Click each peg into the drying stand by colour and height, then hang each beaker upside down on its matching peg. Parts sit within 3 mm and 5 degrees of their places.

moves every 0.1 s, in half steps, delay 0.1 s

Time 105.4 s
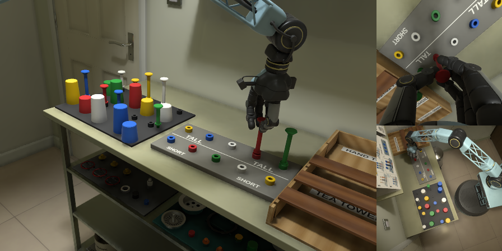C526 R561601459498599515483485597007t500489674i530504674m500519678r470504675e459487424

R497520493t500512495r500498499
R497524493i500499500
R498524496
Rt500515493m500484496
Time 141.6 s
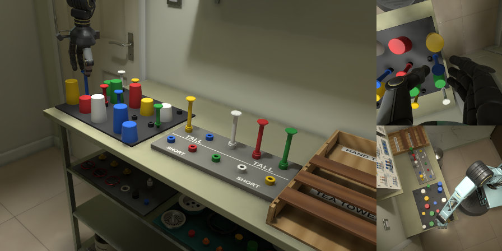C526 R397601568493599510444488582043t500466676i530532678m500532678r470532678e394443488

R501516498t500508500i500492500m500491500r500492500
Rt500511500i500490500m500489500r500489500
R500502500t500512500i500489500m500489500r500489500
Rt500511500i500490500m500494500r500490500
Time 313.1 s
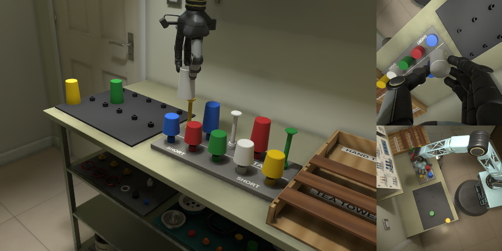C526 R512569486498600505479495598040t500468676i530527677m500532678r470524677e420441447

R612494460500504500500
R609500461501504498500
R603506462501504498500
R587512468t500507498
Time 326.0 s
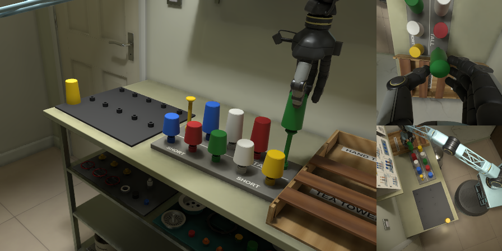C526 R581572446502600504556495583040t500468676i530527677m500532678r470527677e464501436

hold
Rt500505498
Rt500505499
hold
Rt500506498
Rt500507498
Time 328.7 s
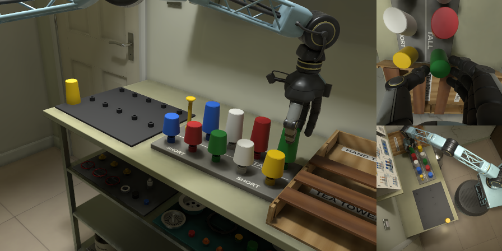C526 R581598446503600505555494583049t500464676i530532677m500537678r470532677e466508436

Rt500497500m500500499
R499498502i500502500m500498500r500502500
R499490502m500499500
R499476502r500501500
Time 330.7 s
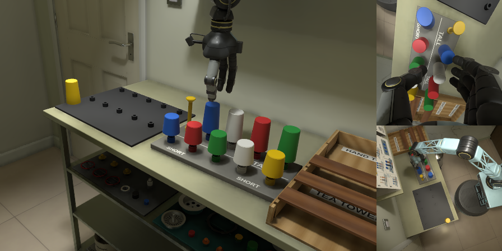C526 R521582481502600505533495594057t500459676i530539678m500540678r470539678e425448456

R401516557500482500500
R401516557500482500500
R401518557499482502500
R401518557499482502500
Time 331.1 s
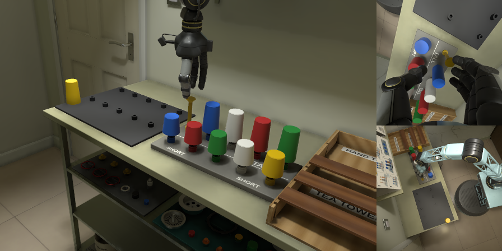C526 R501586493502600506521494598057t500459676i530539678m500540678r470539678e415442460

R401520557499482502500
R400516559502482501500
R401516557502482501500
R401514557500482500500
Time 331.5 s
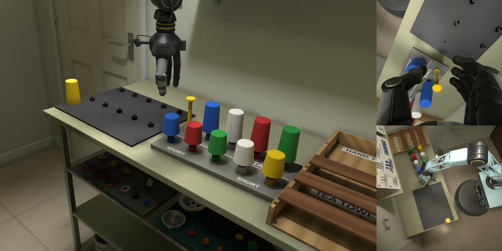C526 R480590505501600506508494600057t500458676i530539678m500540678r470539678e407438464

R398514558499482502500
R399512561499482502500
R401510557500482500500
R401510557500484500500
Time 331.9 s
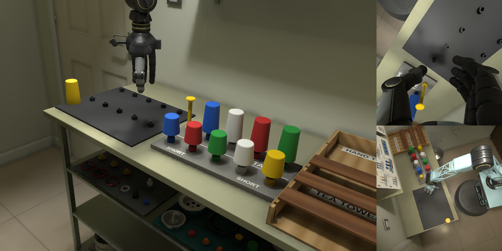C526 R462592515500600505497495600057t500458676i530539678m500540678r470539678e401436467

R398510558501484503500e458494528
R400510559501484503500
R400510559500484500500
R400508559500484500500
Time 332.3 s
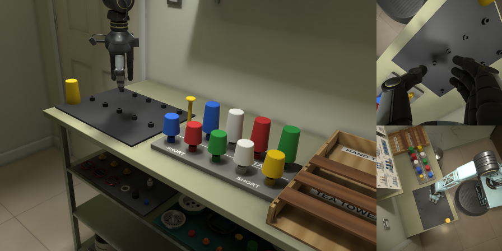C526 R439595529499600505484495599057t500458676i530539678m500540678r470539678e390434474

R398510558500484500500
R401510557502486501500
R399512556501486503500
R398512558499486502500
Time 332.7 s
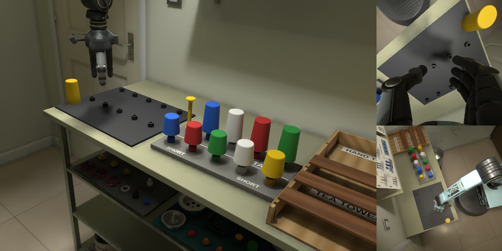C526 R418597541499600505473495596057t500458676i530539678m500540678r470539678e382434481

R401512557500488500500
R404512557500490500500
R416512548502492501500
R431514541
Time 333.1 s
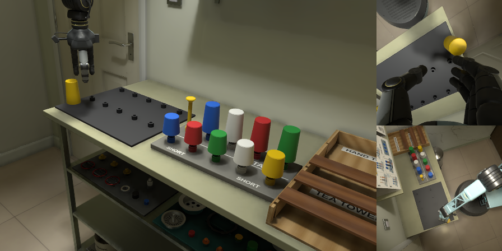C526 R398599553499600504465496594057t500458676i530539678m500540678r470539678e374436488

R451510528
R466506519
R485502509
hold
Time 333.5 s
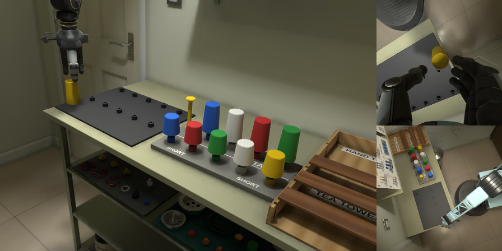C526 R389601558498600505464495593057t500458676i530539678m500540678r470539678e371437491

hold
hold
R500500500
hold
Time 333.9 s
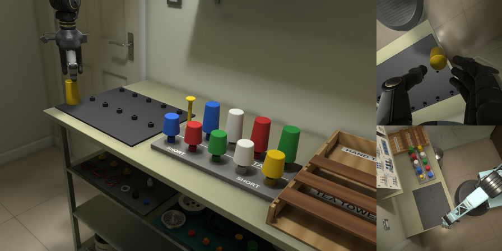C526 R388601558498600505464495593057t500458676i530539678m500540678r470539678e371437492

hold
R499510497
R499520497
R499534497
R500540500t500502500i500498500m500498500r500498500
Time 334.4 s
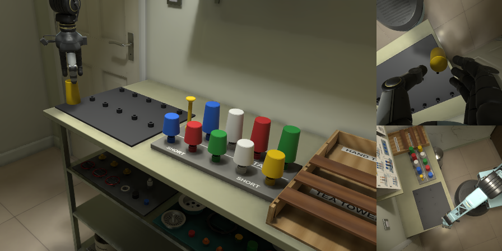C526 R388605558498600505464495593057t500458676i530539678m500540678r470539678e372439494

R500532500t500505500i500495500m500495500r500495500
R500518500t500509500i500495500m500492500r500491500
R500506500t500505500i500495500m500495500r500495500
R500502500t500505500i500495500m500495500r500495500
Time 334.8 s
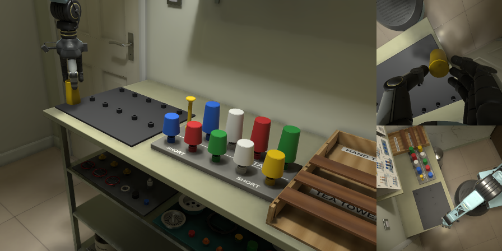C526 R388610558498600505464495593045t500465676i530534678m500533678r470532678e373442497

Rt500504500i500495500m500496500r500497500
Ri500499500m500498500r500498500
Rt500509498i500497499m500496499r500497499
Rt500514496i500495498m500492498r500494498
hold
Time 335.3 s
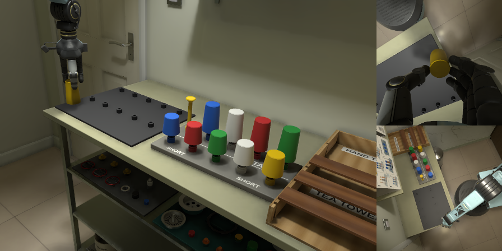C526 R388610558498600505464495593041t500468676i530530678m500533678r470529678e373442497

R500490500t500513496i500494499m500487497r500494499
R501478498t500511497r500497500
R512458493t500510497i500495499m500487497e489476474
R528442487t500505499i500498500m500492499r500502501e493468460
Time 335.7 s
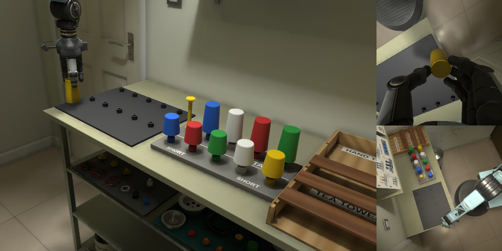C526 R388607558498600505464495593040t500470675i530528677m500533678r470523676e372439494

R550436478t500504499i500499500m500493499r500503501e508466448
R572438466
R587444458t500503500i500499500r500502501
R592450457m500492498r500502500
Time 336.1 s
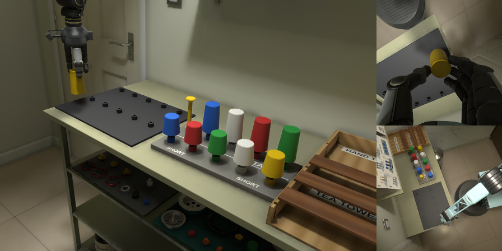C526 R399594553498600505464494593041t500469675i530529678m500534679r470525677e375433483

R596458455t500503499
R598462456m500494499r500501500
R599468454i500501500
R600470453498500499500t500505499i500500499m500493499
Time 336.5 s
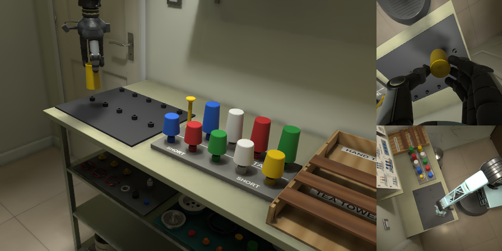C526 R417587545498600505464494593041t500468676i530528678m500533678r470526677e380430475

R600474453t500506499i500499500m500492498r500499500
R600474453t500507499i500498500r500498500
R601478454t500507498m500491498
R601478454i500497499
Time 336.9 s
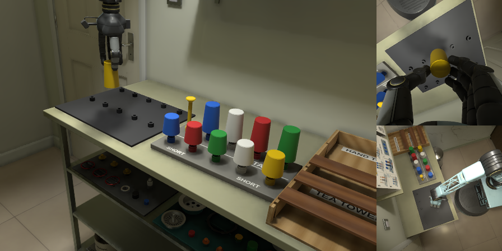C526 R440580534498600505464495593040t500469676i530528678m500533679r470525677e389430467

R601480454t500505499i500498500m500493499
R601480451t500504499i500499500m500494499r500501500
R601482451t500503499e536512488
R603482452i500500499
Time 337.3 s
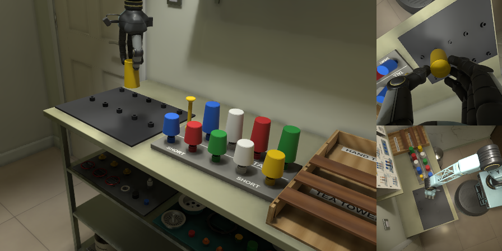C526 R458577525498600505464495593041t500469676i530528678m500533679r470525677e395431464

R601482454t500502500m500494499r500501501
R601482454t500503499m500493498r500501500
R603486452t500505499i500499500m500492498
R601486454r500499499
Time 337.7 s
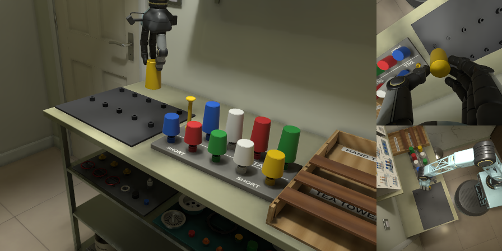C526 R482572514498600505464495593041t500468676i530528677m500532678r470526678e406436460

R598490451t500507498
R594494454i500499500r500499500
R580502461i500498500
R564506470m500492498
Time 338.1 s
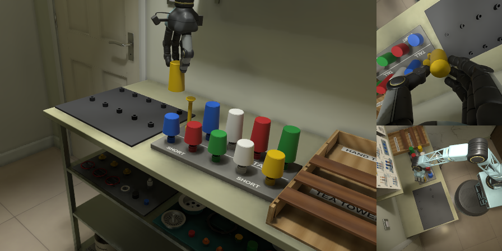C526 R500571505498600505464495593040t500468676i530528677m500532678r470526677e414440458

R544506481
R526506489
Rt500506499i500499500m500493499
R503500499t500505499m500494499
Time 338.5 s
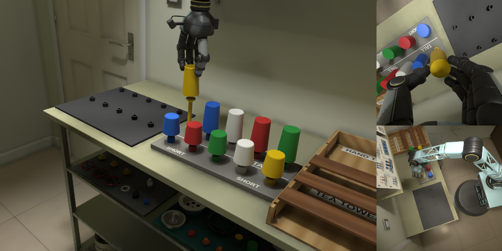C526 R510572501498600505464495593040t500468676i530528678m500532678r470525677e421445457

hold
Rt500504499i500499500r500501500
hold
hold
hold
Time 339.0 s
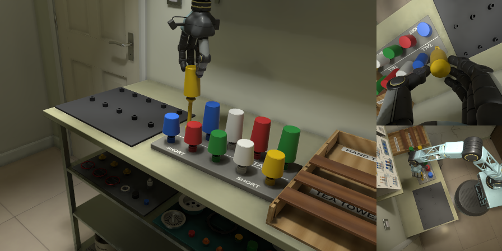C526 R510572501498600505464495593041t500468676i530528678m500533679r470526677e420444457

R500510496501500503500m500493498
R501522491501500506500
R501540491502500504500
R500554496
R498562499t500505499e522524514
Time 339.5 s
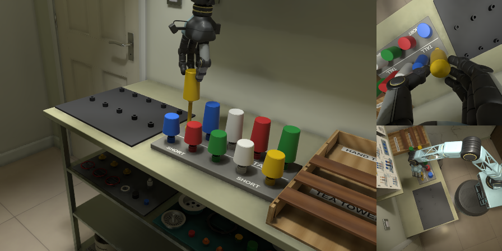C526 R511576499496600506464493593041t500468676i530528678m500532678r470526677e423446456

R500564500m500493498
R500564500
R497560501
R497548501
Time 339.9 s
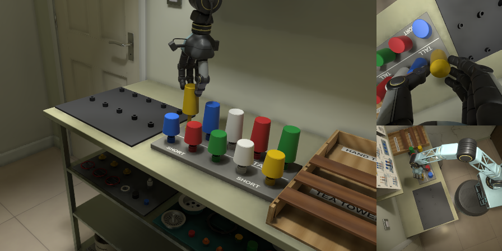C526 R510591499496600506464493593040t500468676i530528678m500532678r470526677e429453459

R500534500t500504499m500495499
R500520500t500501500m500498500
R500512500t500499500i500501500m500501500
Rr500501500
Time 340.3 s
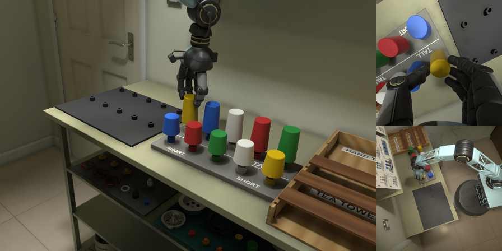C526 R510598499496600506464493593042t500468676i530528678m500533678r470526677e431455460

Rt500499500i500502500m500501500r500502500
Rt500499500i500502500m500501500r500502500
Rt500497500i500504500m500503500r500504500
Rt500492500i500508500m500506500r500509500
Rt500492500i500509500m500507500r500510500
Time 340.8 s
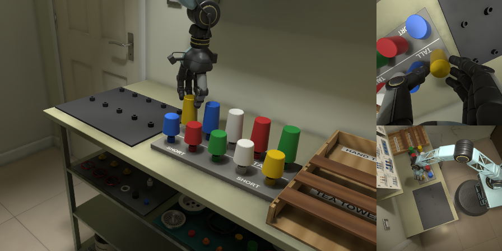C526 R510598499496600506464493593049t500464676i530533678m500537678r470531678e431455460

Rm500504500
Rm500501500r500505501
R500498500t500499500
R500490500r500501500
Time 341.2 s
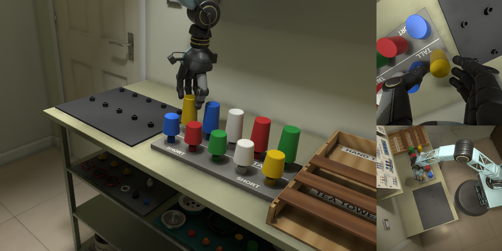C526 R510598499496600506464493593058t500459676i530539678m500540678r470539678e431455460

R500476500
R500456500
R499438497t500498500i500502500m500501500r500502500
R501428487t500495500i500505500m500504500r500505500
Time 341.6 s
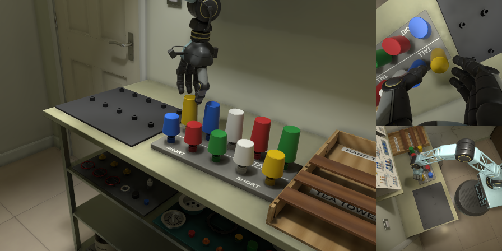C526 R510592499496600506464493593058t500459676i530539678m500540678r470539678e429453459

R504426472t500491500i500508500m500508500r500509500
R507430445t500489500i500510500m500510500r500511500
R511432424t500488500i500511500m500511500r500511500
R512440412t500491500i500509500m500509500r500508500
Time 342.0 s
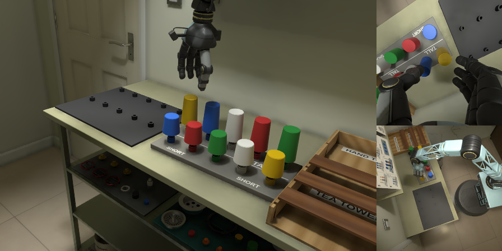C526 R512575489497600506464493593078t500448676i530550678m500550678r470551678e422444451

R513448411r500505500
R511462421
R509474434e492490478
R505484456499500502500
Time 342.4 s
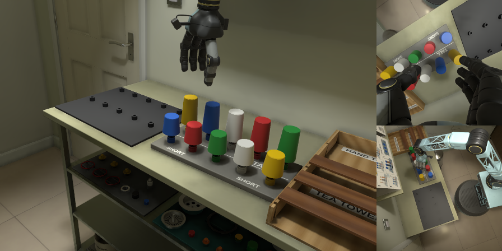C526 R514567473496600506464493593089t500443676i530555678m500556678r470555678e419440443

R503492473
R503496488
hold
hold
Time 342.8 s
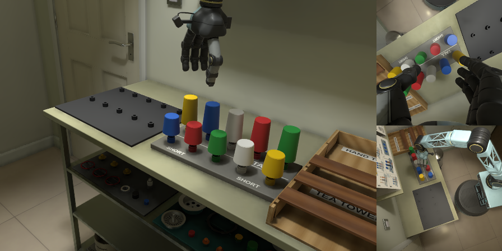C526 R515566469496600506464493593089t500443676i530555678m500556678r470555678e419440442

hold
hold
hold
hold
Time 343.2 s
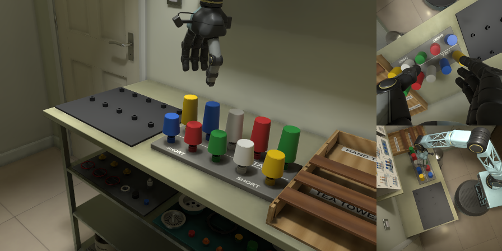C526 R514566469496600506464493593089t500443676i530555678m500556678r470555678e419440442

hold
hold
hold
hold
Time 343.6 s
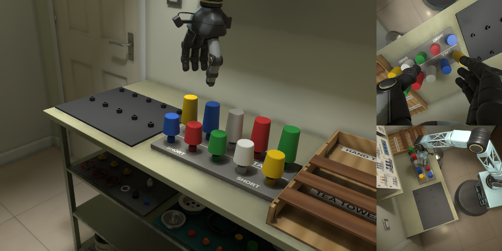C526 R514566469496600506464493593089t500443676i530555678m500556678r470555678e419440442

done
